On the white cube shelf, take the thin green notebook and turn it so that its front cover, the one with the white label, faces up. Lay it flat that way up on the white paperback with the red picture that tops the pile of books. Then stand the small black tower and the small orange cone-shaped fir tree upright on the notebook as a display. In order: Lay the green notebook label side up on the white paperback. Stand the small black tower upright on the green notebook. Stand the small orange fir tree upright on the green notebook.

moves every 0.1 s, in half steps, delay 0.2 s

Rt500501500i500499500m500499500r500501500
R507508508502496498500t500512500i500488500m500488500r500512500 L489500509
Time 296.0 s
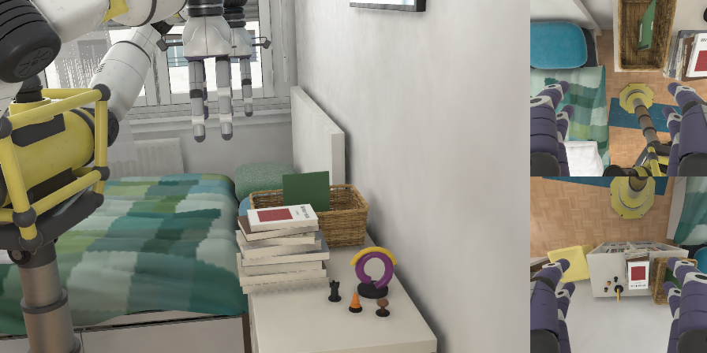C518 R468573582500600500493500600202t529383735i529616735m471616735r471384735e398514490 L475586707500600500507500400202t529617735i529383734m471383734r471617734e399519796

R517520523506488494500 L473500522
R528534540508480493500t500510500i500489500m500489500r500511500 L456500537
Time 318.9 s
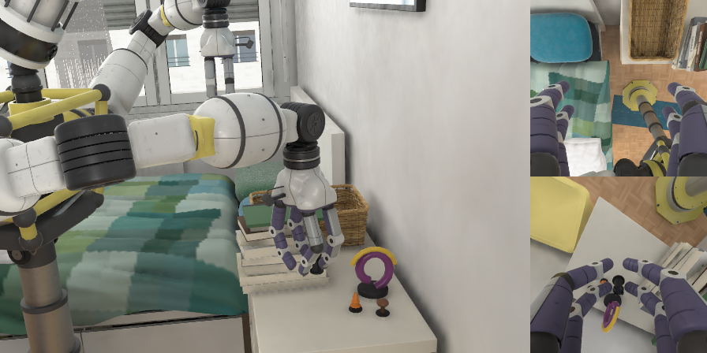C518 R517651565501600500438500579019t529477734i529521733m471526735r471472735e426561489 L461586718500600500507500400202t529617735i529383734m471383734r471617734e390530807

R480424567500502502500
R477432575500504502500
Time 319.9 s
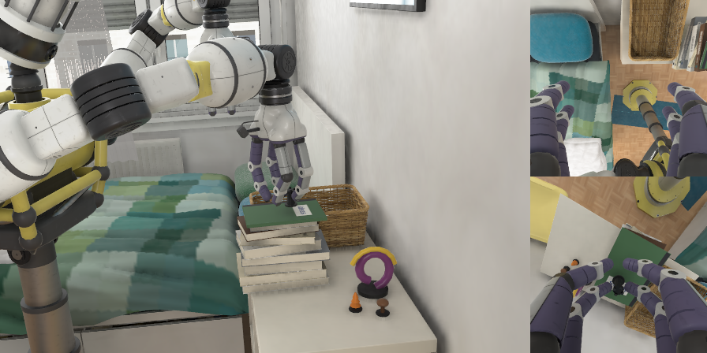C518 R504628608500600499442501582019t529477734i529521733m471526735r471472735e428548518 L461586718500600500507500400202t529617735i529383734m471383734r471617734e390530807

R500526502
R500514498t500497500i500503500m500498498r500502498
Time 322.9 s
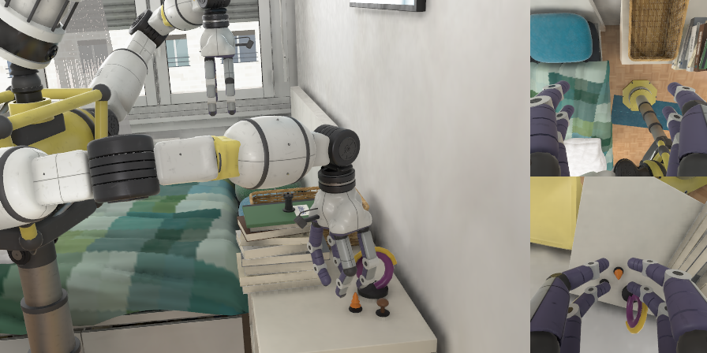C518 R540671562505600503455499589038t529468735i529532735m471532735r471468735e434576501 L461586718500600500507500400202t529617735i529383734m471383734r471617734e390531807

hold
R500522502500500498500
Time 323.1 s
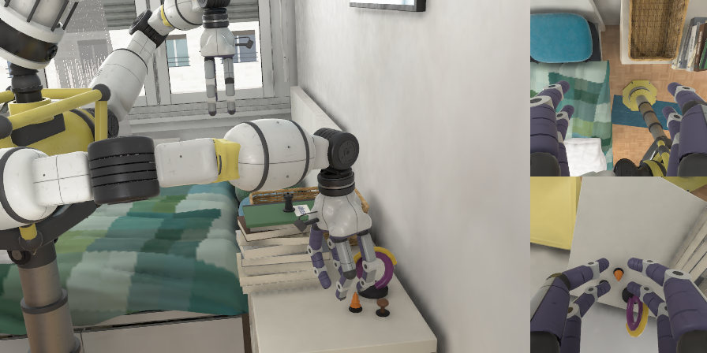C518 R540672562506600503455500589038t529468735i529532735m471532735r471468735e434577500 L461586718500600500507500400202t529617735i529383734m471383734r471617734e390531808

R500546502
R500556502
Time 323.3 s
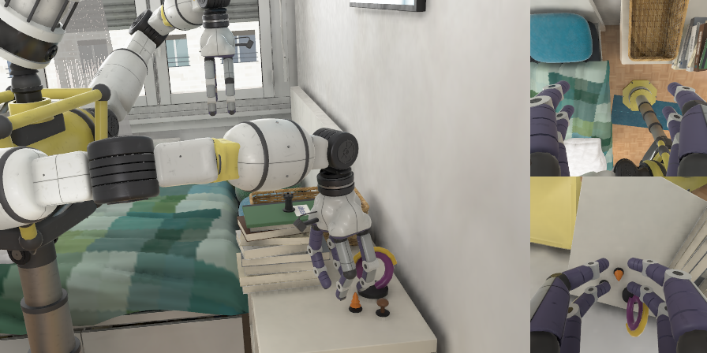C518 R540673562506600503455500589038t529468735i529532735m471532735r471468735e434577500 L461586718500600500507500400202t529617735i529383734m471383734r471617734e390531807

R504550502
R502540502
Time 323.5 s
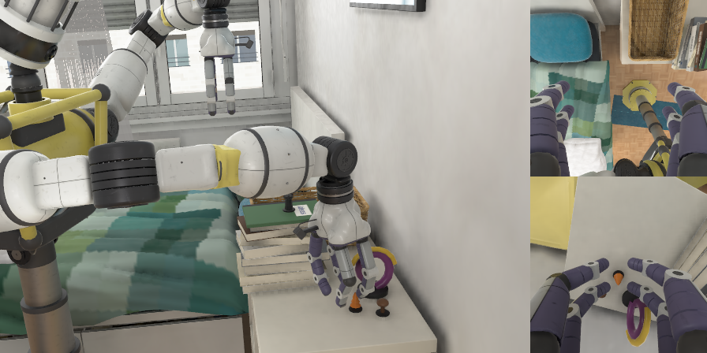C518 R540679562506600503455500589038t529468735i529532735m471532735r471468735e434580500 L461586718500600500507500400202t529617735i529383734m471383734r471617734e390531808

R500532502t500506500i500494500m500494500r500506500
R502518500
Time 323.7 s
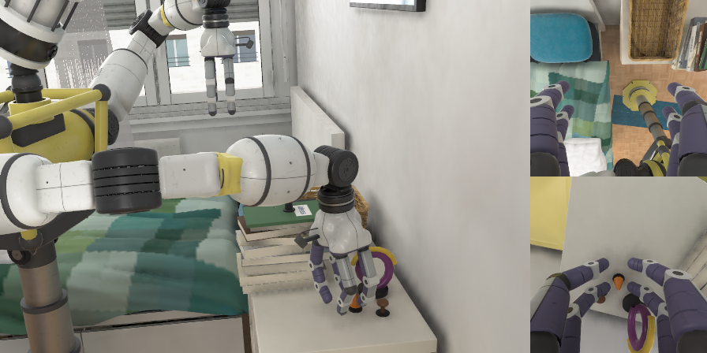C518 R540684562506600503455500589038t529468735i529532735m471532735r471468735e435583501 L461586718500600500507500400202t529617735i529383734m471383734r471617734e390530807

Rt500506500i500494500m500494500r500506500
R500502500t500505500i500494500m500499500r500506500
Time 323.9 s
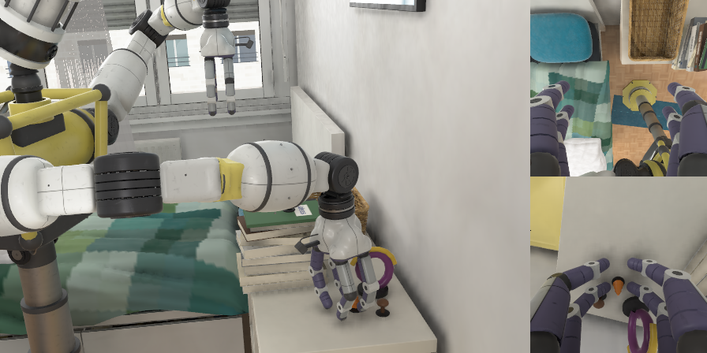C518 R540686563506600503455500589030t529473735i529528735m471528735r471472735e435584501 L461586718500600500507500400202t529617735i529383734m471383734r471617734e390531808

Rt500503499i500496498m500495498r500505498
R500504500
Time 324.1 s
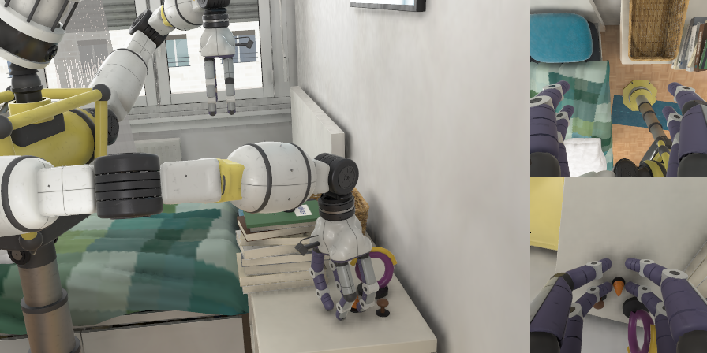C518 R540686563506600503455500589024t529475735i529525735m471527735r471473735e435584501 L461586718500600500507500400202t529617735i529383734m471383734r471617734e390531808

R500504500t500500499
hold
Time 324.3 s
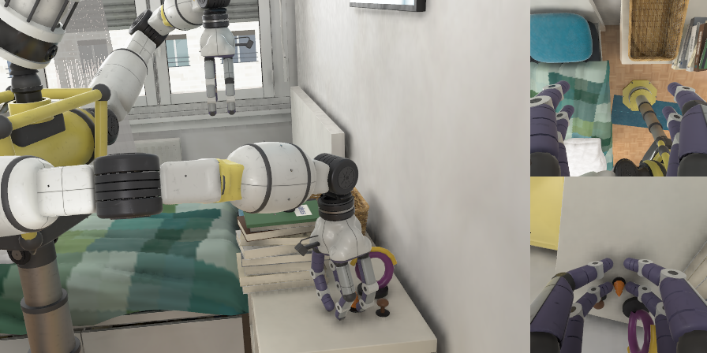C518 R540687563506600503455500589019t529477734i529522733m471527735r471474735e435584500 L461586718500600500507500400202t529617735i529383734m471383734r471617734e390531808

R500498498
R500482498
R498464500
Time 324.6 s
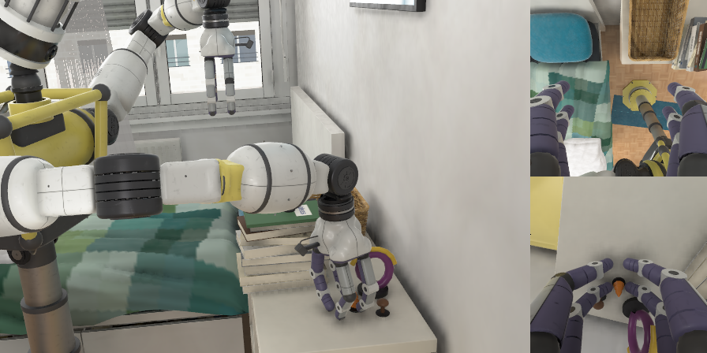C518 R540687563507600503455500589020t529477734i529522733m471527735r471474735e435584500 L461586718500600500507500400202t529617735i529383734m471383734r471617734e390531808

R498448500
R498442500
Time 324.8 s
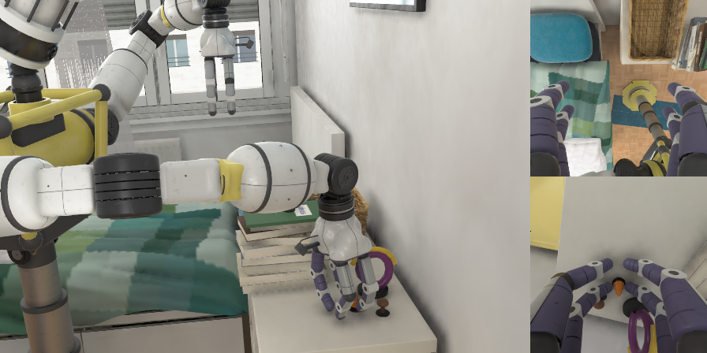C518 R540684562506600503455500589020t529477734i529522733m471527735r471473735e434582500 L461586718500600500507500400202t529617735i529383734m471383734r471617734e390531807

R498454500
R500474500
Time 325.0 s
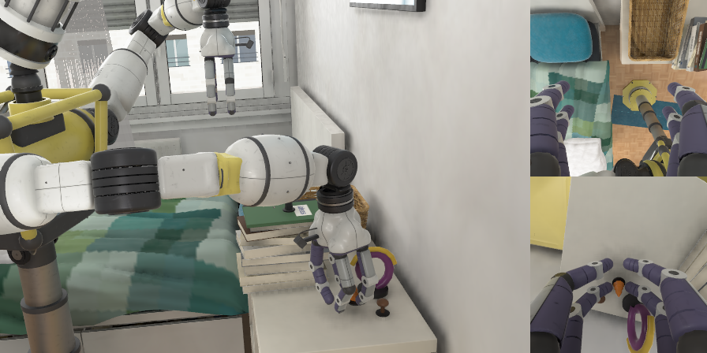C518 R540678562507600503455500589020t529477734i529522733m471527735r471473735e434579499 L461586718500600500507500400202t529617735i529383734m471383734r471617734e390531808

R500488500
hold
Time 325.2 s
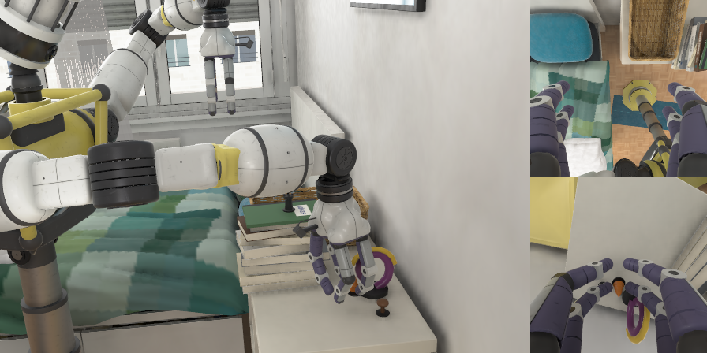C518 R540674562507600503455500589020t529477734i529522733m471527735r471473735e434577499 L461586718500600500507500400202t529617735i529383734m471383734r471617734e390531808

hold
hold
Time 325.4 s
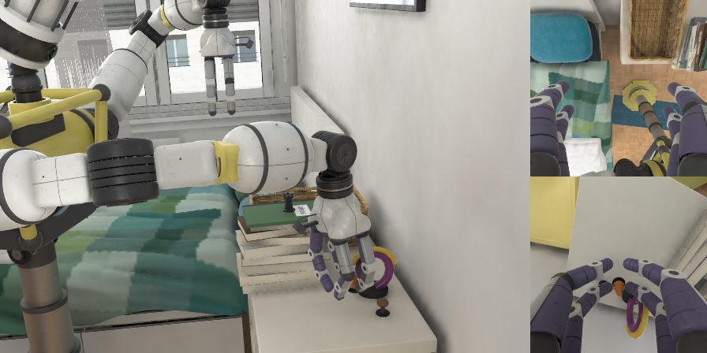C518 R540673562507600503455500589020t529477734i529522733m471527735r471473735e434577500 L461586718500600500507500400202t529617735i529383734m471383734r471617734e390531808

hold
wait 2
R486482503500502500500
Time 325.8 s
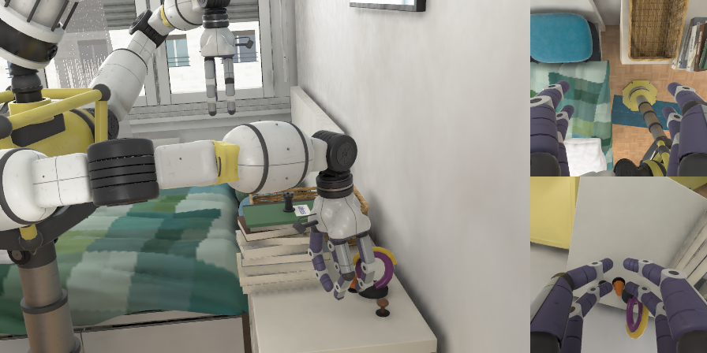C518 R540673562506600503455500589020t529477734i529522733m471527735r471473735e434577500 L461586718500600500507500400202t529617735i529383734m471383734r471617734e390531808

R467460508
R449434511
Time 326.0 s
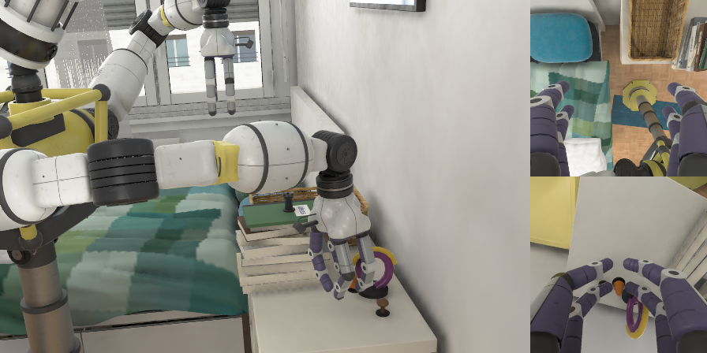C518 R539672563506600503455500589020t529477734i529522733m471527735r471473735e433576499 L461586718500600500507500400202t529617735i529383734m471383734r471617734e390531808

R437422516
R433420520500502502500
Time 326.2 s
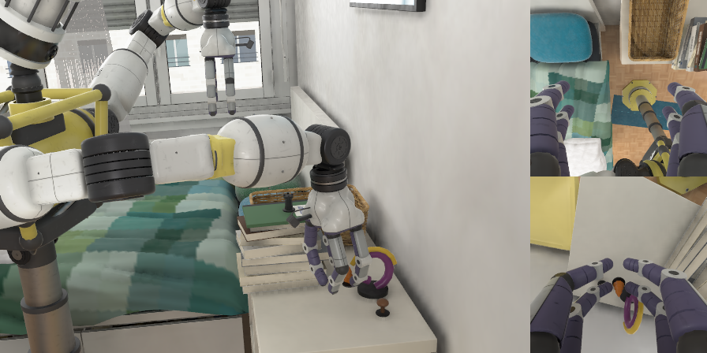C518 R534665564507600503456501590020t529477734i529522733m471527735r471473735e431571495 L461586718500600500507500400202t529617735i529383734m471383734r471617734e390531808

R432420526
R432422530502502504500
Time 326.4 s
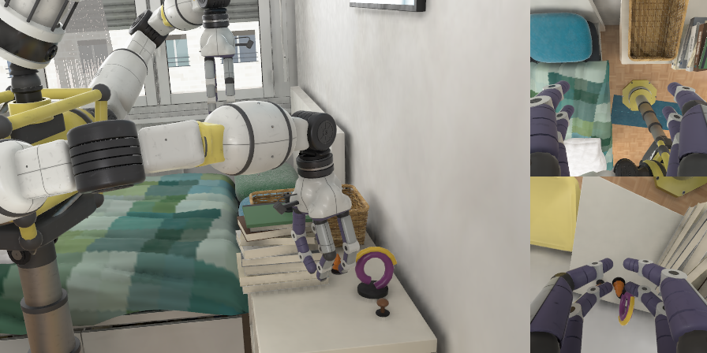C518 R528659565508600503456501590020t529477734i529522733m471527735r471473735e429568492 L461586718500600500507500400202t529617735i529383734m471383734r471617734e390531808

R430424536
R429430542e480446501
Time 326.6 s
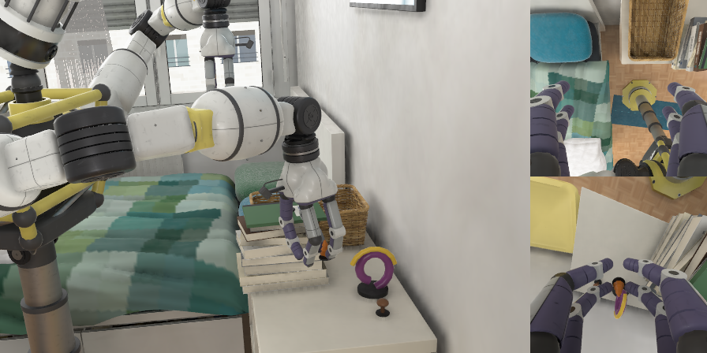C518 R519649569509600502457502590020t529477734i529522733m471527735r471473735e425558488 L461586718500600500507500400202t529617735i529383734m471383734r471617734e390531808

R433436552e485450513
R434446564502502506500
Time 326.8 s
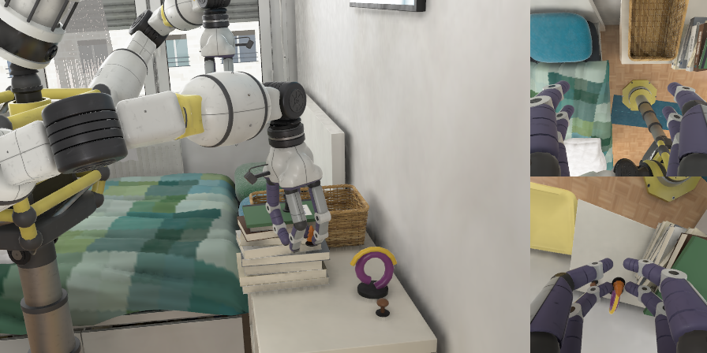C518 R512641573509600503457501591020t529477734i529522733m471527735r471473735e422552487 L461586718500600500507500400202t529617735i529383734m471383734r471617734e390531808

R437458574
R442474587500500504500
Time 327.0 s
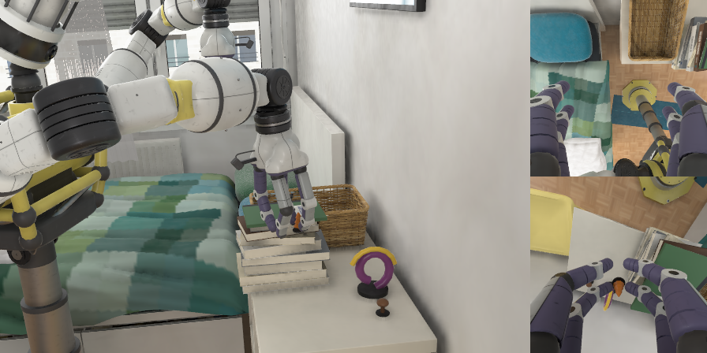C518 R504635579508600503458501591020t529477734i529522733m471527735r471473735e420547488 L461586718500600500507500400202t529617735i529383734m471383734r471617734e390531807

R448486595
R454496595
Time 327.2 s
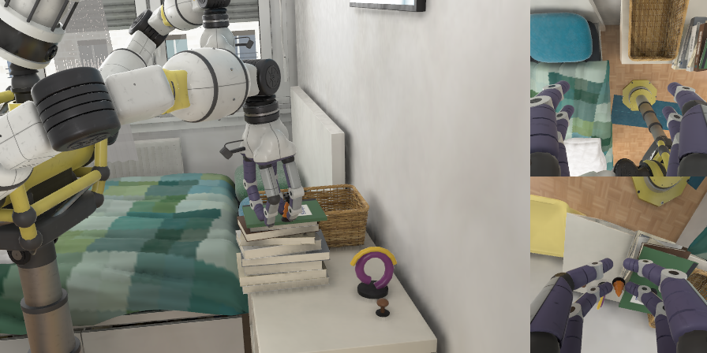C518 R498631588508600503459501591020t529477734i529522733m471527735r471473735e420544492 L461586718500600500507500400202t529617735i529383734m471383734r471617734e390530807

R458500590
R468512566
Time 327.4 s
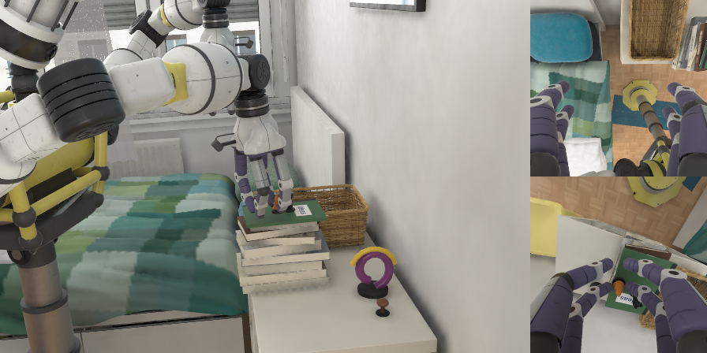C518 R493631599507600502459501591020t529477734i529522733m471527735r471473735e422542499 L461586718500600500507500400202t529617735i529383734m471383734r471617734e390530807

R479524541
R493530516
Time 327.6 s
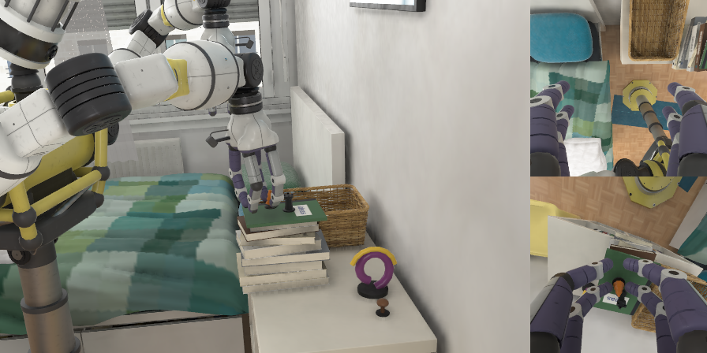C518 R489632607507600501458502591020t529477734i529522733m471527735r471473735e423541504 L461586718500600500507500400202t529617735i529383734m471383734r471617734e390530807

R500526504
R500514500t500497500i500503501m500499499r500501499
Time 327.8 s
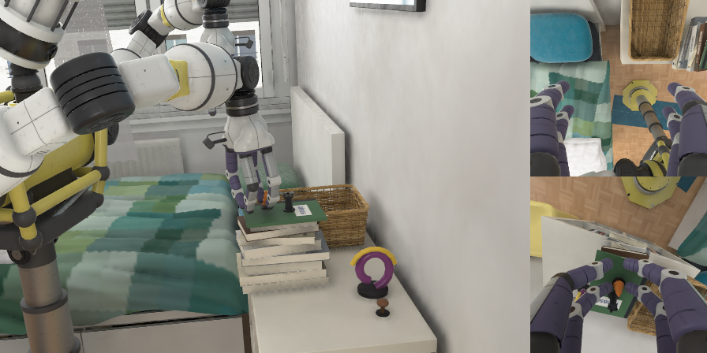C518 R488635609507600501458502591020t529477734i529522733m471527735r471473735e424543506 L461586718500600500507500400202t529617735i529383734m471383734r471617734e390531807

R500504498t500492501i500509502m500504500r500496500
Rt500489501i500512501m500508500r500492500
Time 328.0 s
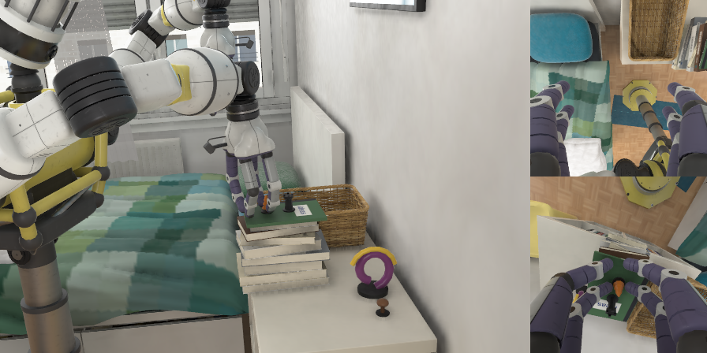C518 R488637609507600502458501591021t529476734i529523733m471526734r471473735e424544505 L461586718500600500507500400202t529617735i529383734m471383734r471617734e390531807

Rm500508500r500492500
Rr500495500
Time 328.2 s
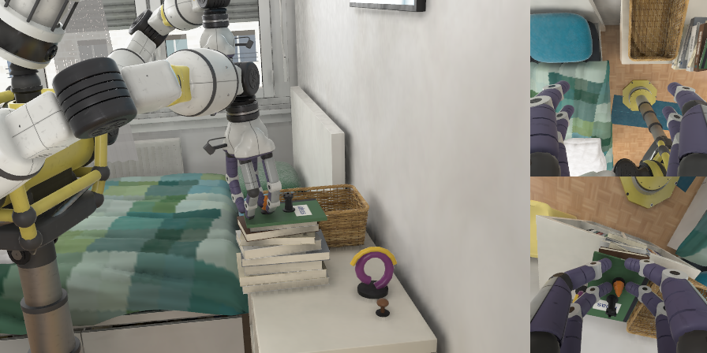C518 R488637609507600502458500591034t529470735i529529734m471530734r471470734e424544505 L461586718500600500507500400202t529617735i529383734m471383734r471617734e390531808

Rm500502500
R500496500
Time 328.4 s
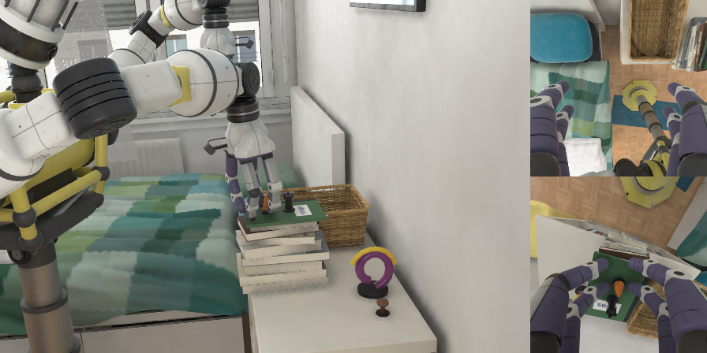C518 R488637609506600503458500591043t529466735i529534734m471534734r471465734e424544505 L461586718500600500507500400202t529617735i529383734m471383734r471617734e390531808

R498476500
R492452498t500494500i500506500m500506500r500494500
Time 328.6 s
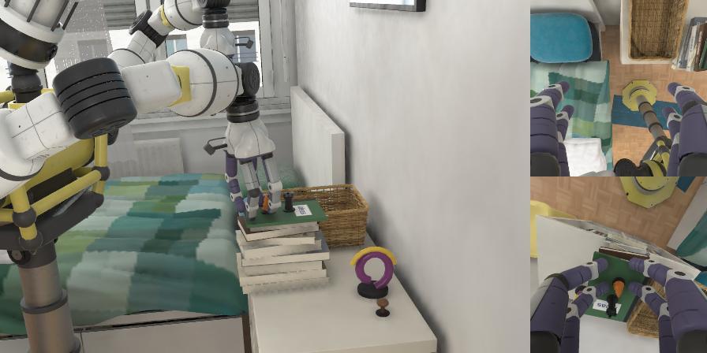C518 R488637609506600503458500591043t529465735i529534734m471535734r471465734e424544505 L461586718500600500507500400202t529617735i529383734m471383734r471617734e390531808

R473432488t500482500i500518500m500518500r500482500
R453426479t500473500i500528500m500527500r500473500
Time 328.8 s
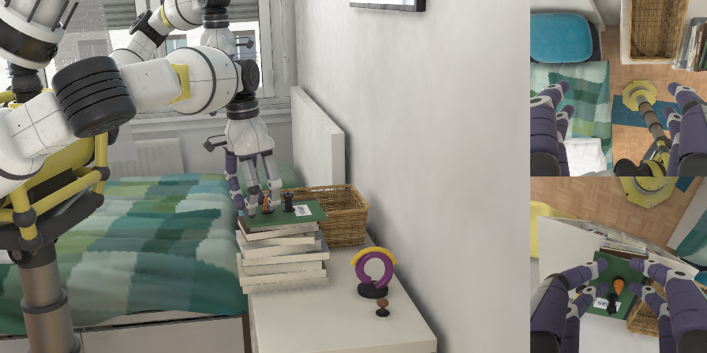C518 R487632608507600503458500591045t529464735i529535734m471536734r471464734e423542504 L461586718500600500507500400202t529617735i529383734m471383734r471617734e390531807

R436426472
R428428469
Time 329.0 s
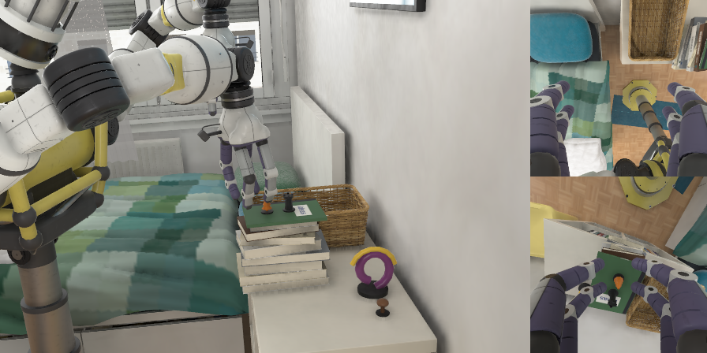C518 R482624606507600503458500591075t529449735i529549734m471550735r471450735e419537501 L461586718500600500507500400202t529617735i529383734m471383734r471617734e390531808

R430432470
R439438474
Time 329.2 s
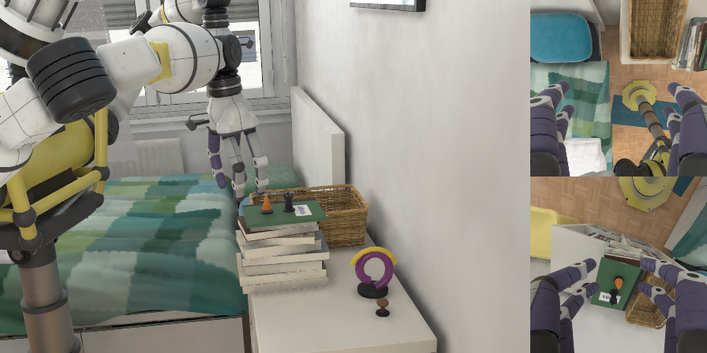C518 R475616603508600503458501591098t529438735i529562734m471561734r471439735e415532495 L461586718500600500507500400202t529617735i529383734m471383734r471617734e390531808

R457452481
R475468488
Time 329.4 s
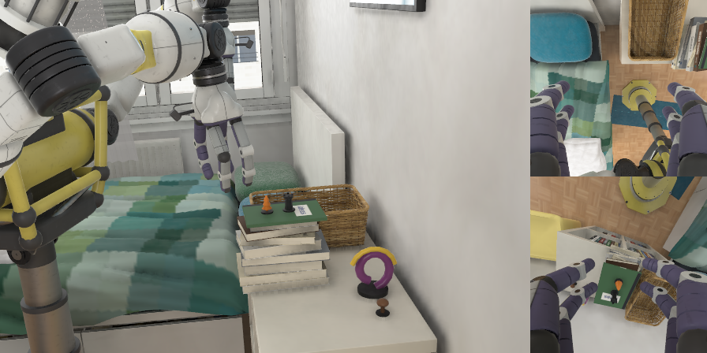C518 R470611601509600503458501591100t529438735i529563734m471562734r471438734e412530493 L461586718500600500507500400202t529617735i529383734m471383734r471617734e390531808

R488486493
hold
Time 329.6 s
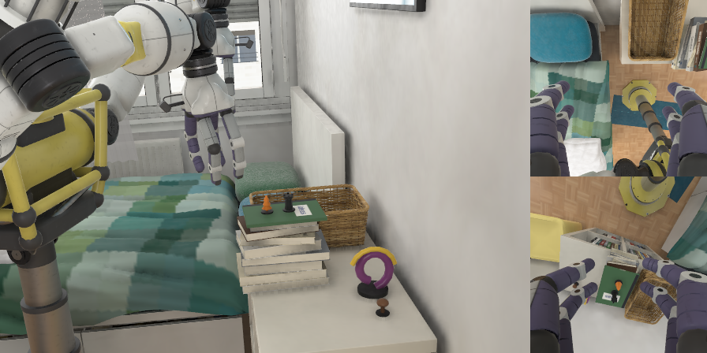C518 R465605599508600503458501591100t529438735i529563734m471562734r471438734e408526489 L461586718500600500507500400202t529617735i529383734m471383734r471617734e390531808

hold
R500502502
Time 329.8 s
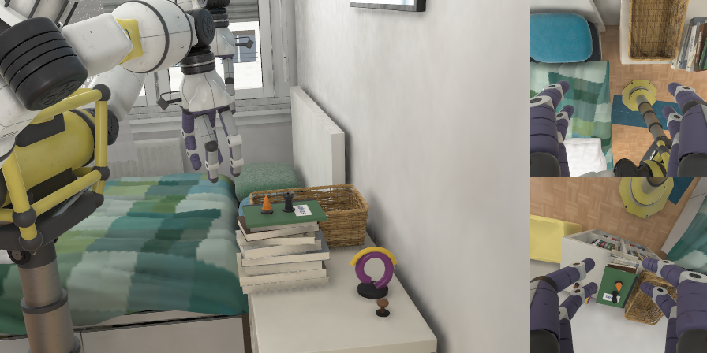C518 R464604598507600503458500591100t529438735i529563734m471562734r471438734e408526489 L461586718500600500507500400202t529617735i529383734m471383734r471617734e390531808

hold
hold
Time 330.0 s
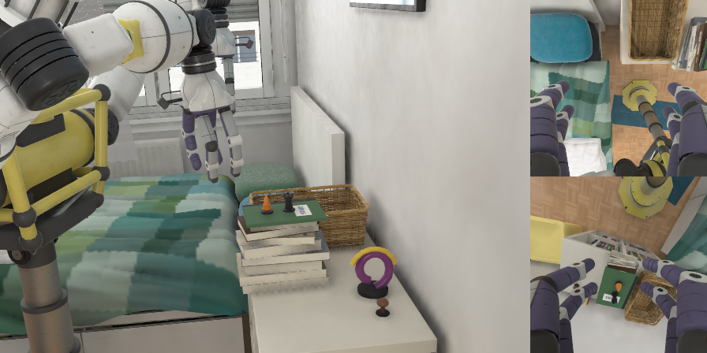C518 R464605599507600503458500591100t529438735i529563734m471562734r471438734e408526490 L461586718500600500507500400202t529617735i529383734m471383734r471617734e390531807

hold
hold
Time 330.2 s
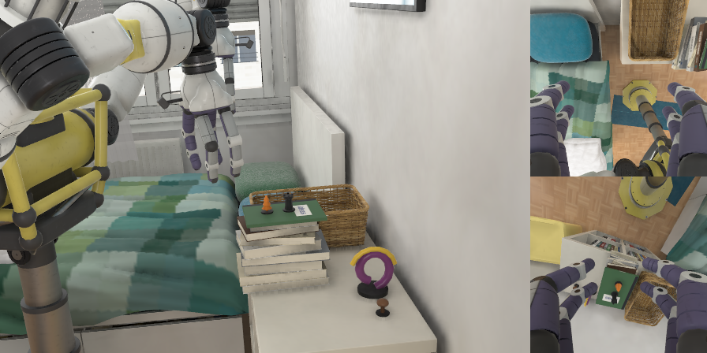C518 R464605599506600503458500591100t529438735i529563734m471562734r471438734e408526490 L461586718500600500507500400202t529617735i529383734m471383734r471617734e390531807

hold
hold
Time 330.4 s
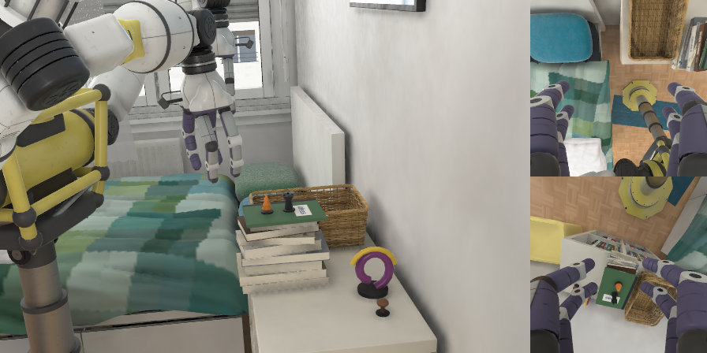C518 R464605599506600503458500591100t529438735i529563734m471562734r471438734e408526490 L461586718500600500507500400202t529617735i529383734m471383734r471617734e390531807

hold
hold
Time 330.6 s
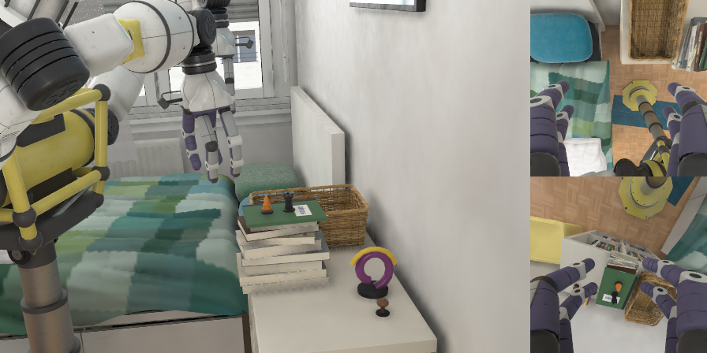C518 R464605599506600503458500591100t529438735i529563734m471562734r471438734e409526490 L461586718500600500507500400202t529617735i529383734m471383734r471617734e390531807

hold
hold
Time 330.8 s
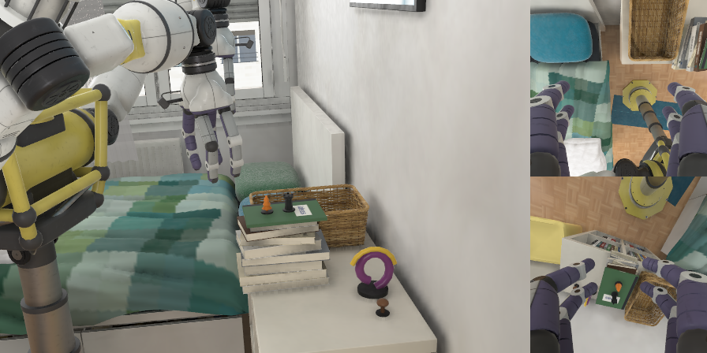C518 R464605599506600503458500591100t529438735i529563734m471562734r471438734e409526490 L461586718500600500507500400202t529617735i529383734m471383734r471617734e390531807

done
